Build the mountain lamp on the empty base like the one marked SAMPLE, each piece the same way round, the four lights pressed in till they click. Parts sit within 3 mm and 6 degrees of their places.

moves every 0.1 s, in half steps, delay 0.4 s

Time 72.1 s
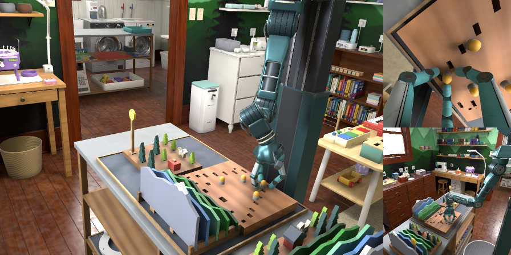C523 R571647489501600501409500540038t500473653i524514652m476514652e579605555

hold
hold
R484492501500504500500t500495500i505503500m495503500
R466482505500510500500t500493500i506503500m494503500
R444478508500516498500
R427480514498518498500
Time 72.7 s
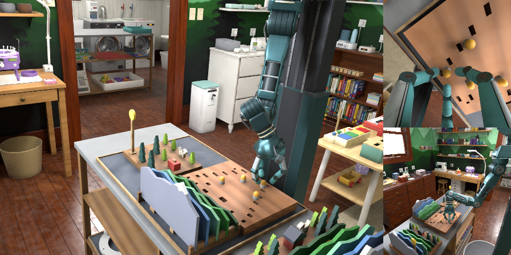C523 R571643489501600501409500540038t500473653i524514653m476514652e578605554

R411486523498522500500
R401492531500524502500
R395496534500524502500
R393498534500524502500
R393500536500522500500
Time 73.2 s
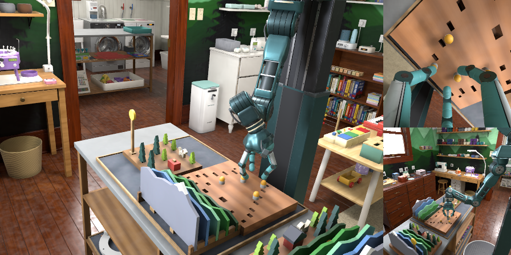C523 R557638492502600500414502551051t500466653i529517653m471517652e572604554

R395498540500520502500
R396498542502518502500
R398498543502516502500
R405500541502514502500
R415502539500512502500
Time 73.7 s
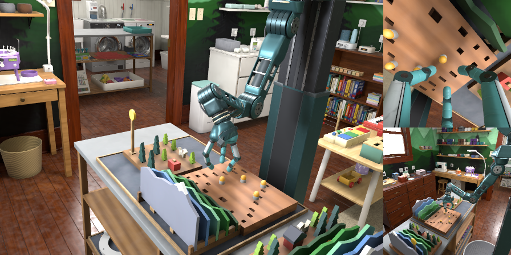C523 R529637501502600499428502569051t500466653i529517653m471517652e559600557

R429506536500510502500
R443512530502510502500
R461520521
R478524511500504502500
R490518506
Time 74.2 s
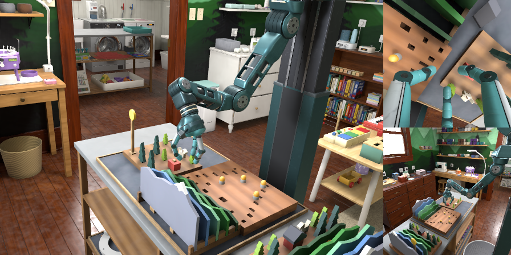C523 R503638512501600500438501578051t500466653i529517653m471517652e546594559

hold
hold
hold
R502508500
R502518500
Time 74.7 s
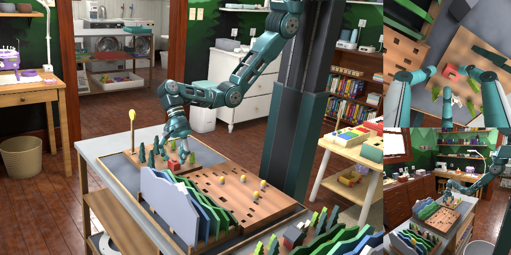C523 R495642516500600500441500581051t500466653i529517653m471517652e543593560

R500524500
R500526500
R500522500
R500514500
R500508500
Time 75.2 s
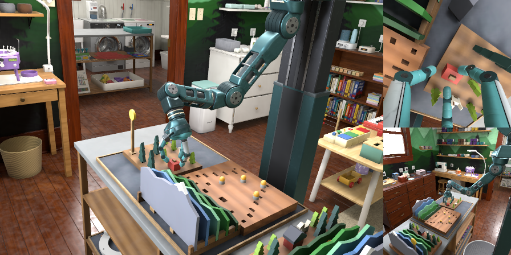C523 R496645517500600500441500581051t500466653i529517653m471517652e544593560

hold
R500502500
hold
hold
hold
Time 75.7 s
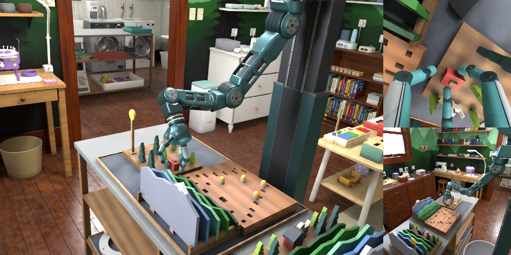C523 R496649517500600500441500581051t500466653i529517653m471517652e544593561

Rt500506500i495497500m504497500
Rt500512500i490494500m509495500
Rt500512500i489494500m510494500
Rt500513500i489494500m510494500
Rt500506500i498499500m505497500
Rt500506500i500500499m499500499
Rt500502499i493496497m506497498
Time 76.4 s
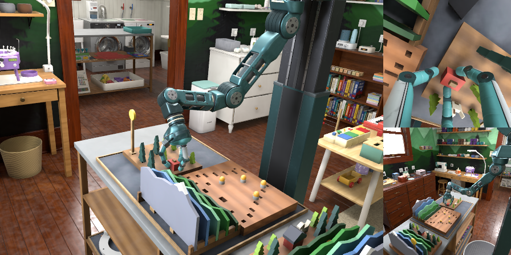C523 R496649517500600500441500581034t500476653i522513653m477513653e544593561

Rt500507496i485491493m513493494
Rt500511493i478488489m520488490
Rt500511494i480488490
hold
Rt500509496
